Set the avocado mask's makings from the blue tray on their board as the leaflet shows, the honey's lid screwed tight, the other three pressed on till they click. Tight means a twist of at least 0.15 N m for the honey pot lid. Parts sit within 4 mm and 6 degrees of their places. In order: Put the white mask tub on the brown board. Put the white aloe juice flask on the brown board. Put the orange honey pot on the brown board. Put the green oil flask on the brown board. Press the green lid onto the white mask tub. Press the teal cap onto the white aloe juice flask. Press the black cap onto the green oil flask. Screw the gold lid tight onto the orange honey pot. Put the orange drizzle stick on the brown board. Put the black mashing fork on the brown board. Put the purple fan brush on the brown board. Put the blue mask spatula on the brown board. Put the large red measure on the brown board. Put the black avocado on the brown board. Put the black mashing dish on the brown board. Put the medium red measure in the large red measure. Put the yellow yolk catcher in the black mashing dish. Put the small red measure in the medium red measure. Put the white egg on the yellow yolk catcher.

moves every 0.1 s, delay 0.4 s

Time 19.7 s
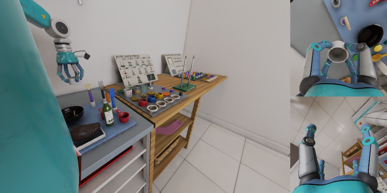C525 R628484207501600501436500577126t500427623i572500623m500572623r428500623e609450139 L406536372500600499593499463044t500527623i529500623m500470623r472500623e389444314 E550525

L489507503501490501500
hold
hold
L500499500500500500500
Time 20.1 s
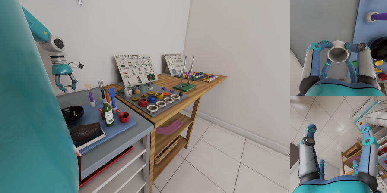C525 R628484207501600501436500577126t500427623i572500623m500572623r428500623e609450139 L392547377500600499600500501044t500527623i529500623m500470623r472500623e392448321 E550525

hold
hold
B499500499
B494500489
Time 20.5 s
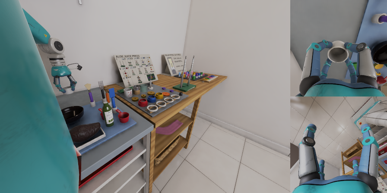C525 R628484207501600501436500577126t500427623i572500623m500572623r428500623e609450139 L391548378500600500600500504044t500527623i529500623m500470623r472500623e393448322 E550525

L500498499 B485500472
R497497497 L500498499 B478501457
R496497496 B477499454
B482498462
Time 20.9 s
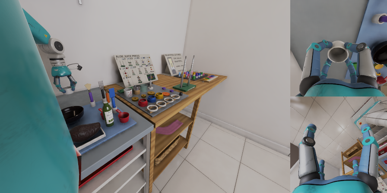C525 R628484207500600501436500577126t500427623i572500623m500572623r428500623e609450139 L391548377500600500600500504044t500527623i529500623m500470623r472500623e392448322 E550525

B491498475
B493498489
R500498502 L499499500 B486498499
R497496499500500500500 B478498503
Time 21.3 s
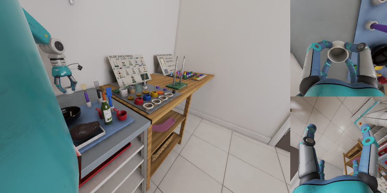C525 R628484207501600501436500577126t500427623i572500623m500572623r428500623e610450139 L392548378500600500600500504044t500527623i529500623m500470623r472500623e393448323 E550525

B470499503
R499499498 Li483499494r516499494 B462499503
Li483499494r516499494 B455500506
Li483499494r516499494 B448500508
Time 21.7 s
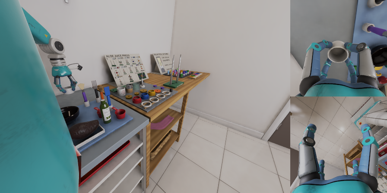C525 R628484207500600501436500577126t500427623i572500623m500572623r428500623e609450139 L391548377500600500600500504044t500527623i529500623m500470623r472500623e392448322 E550525

Li483499494r516499494 B442500511
Li483499494r516499494 B438501513
Li483499494r516499494 B434501515
Li483498494r516498494 B430500520
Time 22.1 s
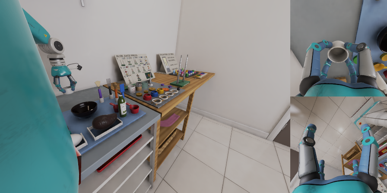C525 R628484207500600501436499577126t500427623i572500623m500572623r428500623e609450139 L391548377500600500600500503044t500527623i529500623m500470623r472500623e392448321 E550525

Li483498494r516498494 B429501521
R499498500 L498498499i483498494r516498494 B429501520
Li483498494r516498494 B429501523
Li483498494r516498494 B431501523
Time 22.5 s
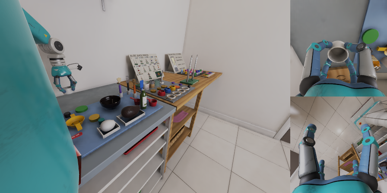C525 R628484207500600501436499577126t500427623i572500623m500572623r428500623e609450139 L392548377500600500600500503044t500527623i529500623m500470623r472500623e392448322 E550525

Li483498493r516498494 B434501522
Li483498493r516498494 B439501523
Li483498494r516498494 B444501524
Li483498494r516498494 B450501523
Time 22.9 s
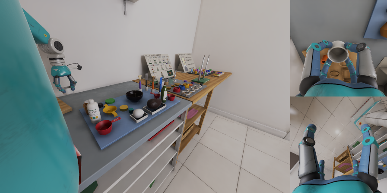C525 R628484207500600501436500577126t500427623i572500623m500572623r428500623e609450140 L391548377500600500600500503044t500527623i529500623m500470623r472500623e393448322 E550525

R500499500 L500499500i483498494r516498494 B457501522
Li483498494r516498494 B464501522
Li483498494r516498494 B472501520
Li483498494r516498494 B481501518
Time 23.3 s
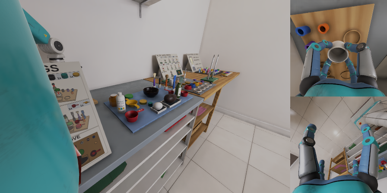C525 R628484207500600501436500577126t500427623i572500623m500572623r428500623e610450140 L391548378500600500600500503044t500527623i529500623m500470623r472500623e393448322 E550525

R500499499 L501498500i483498494r516498494 B490501516
R501499500 Li483498494r516498494
Li483498494r516498494
Li483498494r516498494
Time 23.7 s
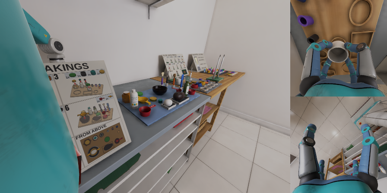C525 R628484207500600501436499577126t500427623i572500623m500572623r428500623e610450140 L391548378500600500600500503044t500527623i529500623m500470623r472500623e393448322 E550525

Li483498494r516498494
Li483498494r516498494
Li483498494r516498494
Li483498494r516498494
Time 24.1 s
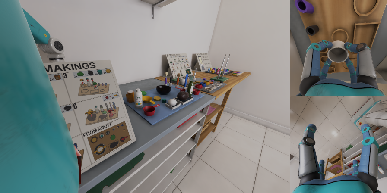C525 R628484207500600501436499577126t500427623i572500623m500572623r428500623e609450139 L391548377500600500600500503044t500527623i529500623m500470623r472500623e392448322 E550525

L500499500i483498494r516498494
Li483498494r516498494
Li483498494r516498494 B500500500
R500499500 L502505501i483498494r516498494
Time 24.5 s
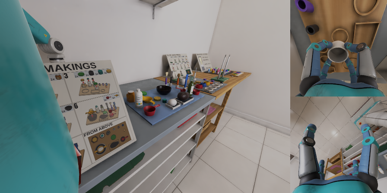C525 R628484207500600501436499577126t500427623i572500623m500572623r428500623e609450139 L391548377500600500600500503044t500527623i529500623m500470623r472500623e393448322 E550525

L506516502i483498494r516498494
L508523504i483498494r516498494
L508525504i483498494r516498494
L506522503i483497494r516498494
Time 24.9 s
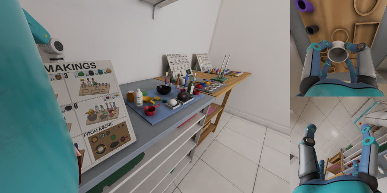C525 R628484207500600501436499577126t500427623i572500623m500572623r428500623e609450140 L392549378500600500600500503044t500527623i529500623m500470623r472500623e393449323 E550525

L502516501i483497494r516497494
L500508499i483497494r516497494
L500502499i483497494r516497494
Li483497494r516497494
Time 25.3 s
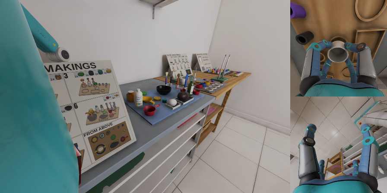C525 R628484207500600501436499577126t500427623i572500623m500572623r428500623e609450139 L395560379500600500600500503044t500527623i529500623m500470623r472500623e398453330 E550525

Li483497494r516497494
Lt500488496i484497495m501517494r515497495
Lt500494498i492499498m500508498r508499498
Lt500501500i500500501m500500501r500500501
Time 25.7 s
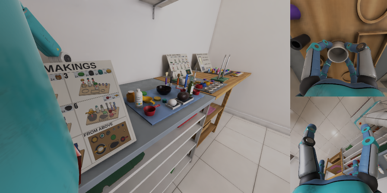C525 R628484207500600501436499577126t500427623i572500623m500572623r428500623e609450140 L395562379500600500600500503044t500527623i529500623m500470623r472500623e399454332 E550525

Lt500502500i501500500m500498500r498500500
Lt500503500i502500500m500497500r497500500
Lt500503499i503500499m500497499r496500499
Lt500509500i509500500m500492500r492500500
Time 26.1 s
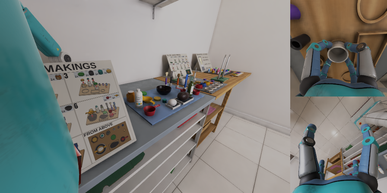C525 R628484207500600501436499577126t500427623i572500623m500572623r428500623e609450140 L395562379500600500600500503046t500528623i530500623m500469623r471500623e399454332 E550525

Li507500500m500495500r494500500
Lt500505500i504500500
Lr498500500
hold
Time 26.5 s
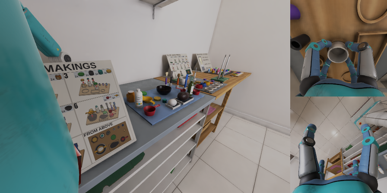C525 R628484207500600501436499577126t500427623i572500623m500572623r428500623e609450140 L395562379500600500600500503055t500533623i534500623m500465623r467500623e399454332 E550525

L500491500
L500479500
L509466498500505500500
L523458496500512500500
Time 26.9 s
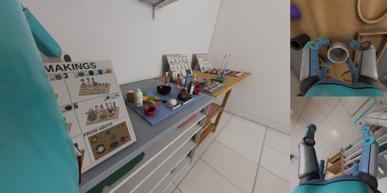C525 R628484207500600501436499577126t500427623i572500623m500572623r428500623e609450140 L395562379500600500600500503063t500538623i538500623m500462623r463500623e399454332 E550525

L538457495500516500500
L550463494500517500500
L556467493500517500500
L558469492500517500500
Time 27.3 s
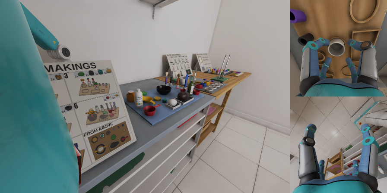C525 R628484207500600501436500577126t500427623i572500623m500572623r428500623e609450140 L400550379500600500600500495063t500538623i538500623m500462623r462500623e394449324 E550525

L559469492500517500500
L559469492500517500500
L559471492499517500500
L560474491499517500500
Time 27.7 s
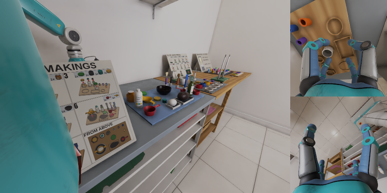C525 R628484207500600501436500577126t500427623i572500623m500572623r428500623e609450140 L423536376500600501595501470063t500538623i538500623m500462623r462500623e393446321 E550525

L562479492500517499500
L564485492500517499500
L564493491500517500500
L563501492500518500500
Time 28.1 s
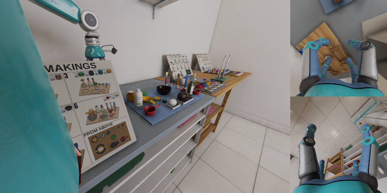C525 R628484207500600501436500577126t500427623i572500623m500572623r428500623e609450140 L449524373499600500585501447063t500538623i538500623m500462623r462500623e398447327 E550525

L556516493500519500500
L546532494500520500500
L531539495500517500500e530516517
L516535498500513499500
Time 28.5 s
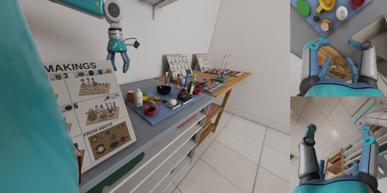C525 R628484207500600501436500577126t500427623i572500623m500572623r428500623e609450140 L476521369499600501568501427063t500538623i538500623m500462623r462500623e412453340 E550525

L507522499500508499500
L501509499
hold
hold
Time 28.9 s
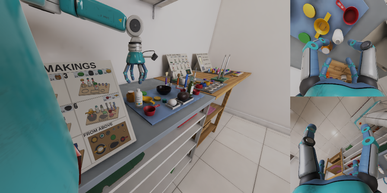C525 R628484207500600501436499577126t500427623i572500623m500572623r428500623e609450139 L491536368499600500548500412063t500538623i538500623m500462623r462500623e425460348 E550525

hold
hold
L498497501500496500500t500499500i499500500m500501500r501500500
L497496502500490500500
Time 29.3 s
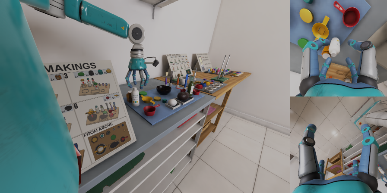C525 R628484207500600501436499577126t500427623i572500623m500572623r428500623e609450140 L492539368500600500545500411063t500538623i538500623m500462623r462500623e426461349 E550525

L494495506500484500500
L491495509500479499500
L490497510500477499500
L490500509500477500500
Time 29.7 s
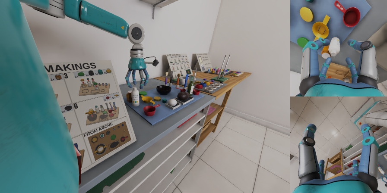C525 R628484207500600501436499577126t500427623i572500623m500572623r428500623e609450140 L491538368500600500551500414062t500537623i537500623m500463623r463500623e425461349 E550525

L493501507500481500500
L496500505500486500500
L498499502500492500500
hold
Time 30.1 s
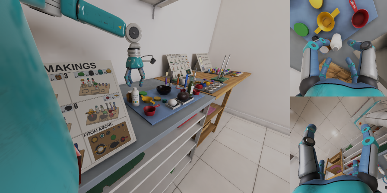C525 R628484207500600501436499577126t500427623i572500623m500572623r428500623e609450140 L487538372500600500576500435061t500537623i537500623m500463623r463500623e423461348 E550525

hold
L500510499
L500522499
L500528499
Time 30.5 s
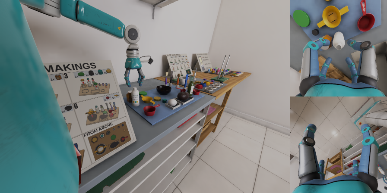C525 R628484207500600501436499577126t500427623i572500623m500572623r428500623e609450140 L486538374500600500584500446061t500537623i537500623m500463623r463500623e423461348 E550525

L500526500
L499520500
L499513499
L500506499500500500500
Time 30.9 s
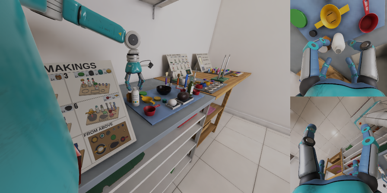C525 R628484207500600501436499577126t500427623i572500623m500572623r428500623e609450139 L486547373500600500584500446061t500537623i537500623m500463623r463500623e425464349 E550525

hold
hold
hold
L499498500t500492500i491500500m500509500r508500500
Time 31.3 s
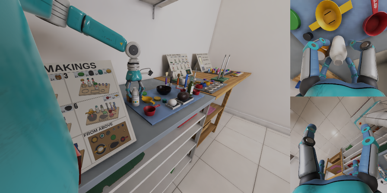C525 R628484207500600501436499577126t500427623i572500623m500572623r428500623e609450139 L486553373500600500584500446061t500537623i537500623m500463623r463500623e426467350 E550525

Lt500488500i488500500m500512500r512500500
Lt500488500i488500500m500512500r512500500
Lt500491500i491500500m500509500r509500500
Lt500496499i494500498m500506498r506500498
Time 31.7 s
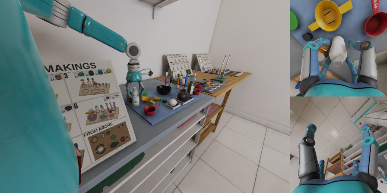C525 R628484207500600501436499577126t500427623i572500623m500572623r428500623e609450140 L486554373500600500584500446058t500535623i536500623m500464623r465500623e426467350 E550525

Lt500494497i489500495m500511495r509500496
Lt500491495i486500493m500514493r513500494
Lm500513495r512500495
Li487500495
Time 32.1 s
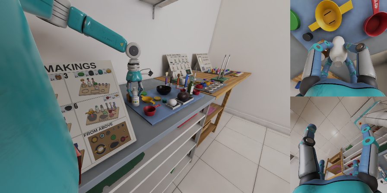C525 R628484207500600501436499577126t500427623i572500623m500572623r428500623e609450140 L486553373500600500584500446038t500525624i526500624m500474624r475500623e426467350 E550525

Lt500492497
L500491499t500494498i490500497m500510497r509500497
L499479499
L498463500500497500500
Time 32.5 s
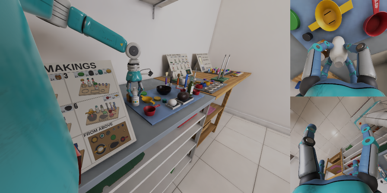C525 R628484207500600501436499577126t500427623i572500623m500572623r428500623e609450139 L486554373500600500584500446036t500525622i525500622m500475623r476500622e426467350 E550525

L497448500500494500500m500510496
L492440499500491500500t500492497i488500495m500512495r510500496
L485438499500489500500t500491496i486500494m500514494r512500495
L470450499500488500500t500490496i485500494m500515494r514500494
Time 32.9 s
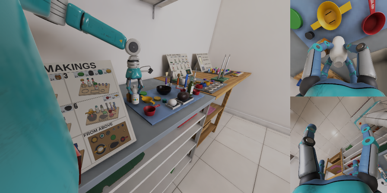C525 R628484207500600501436500577126t500427623i572500623m500572623r428500623e609450139 L486546373500600500585500447037t500525623i525500623m500475623r476500623e424464349 E550525

L451470499500489500500
L438488499500490500500
L435498498499490500500
L435503498499490500500e467487465
